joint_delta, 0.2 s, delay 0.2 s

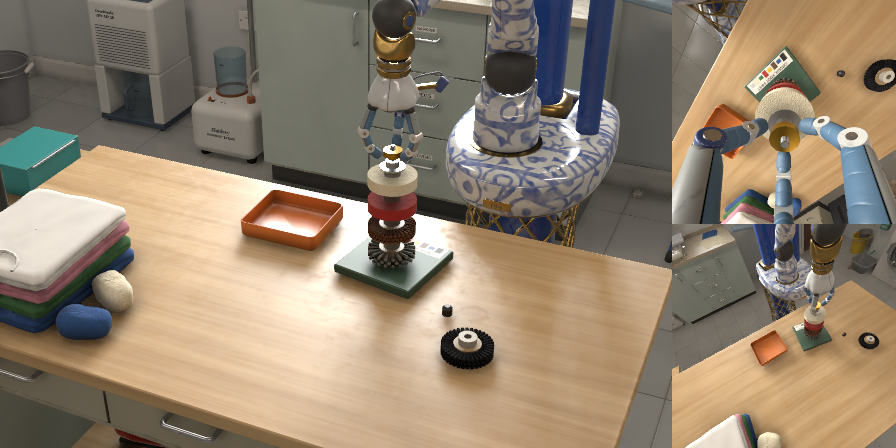R joints -16 16 -34 97 9 71 -30, 477 -95 262, -1 0 -100, 99 16 -1, 42, tips 0 -29 146, 25 14 146, -25 14 147. Torso joints 573. Base. Camera 2023 522 1105, -77 -37 -52, -42 91 -2

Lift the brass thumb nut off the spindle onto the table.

R426517404500534506952501t500500500i500500500m500500500 B500500500
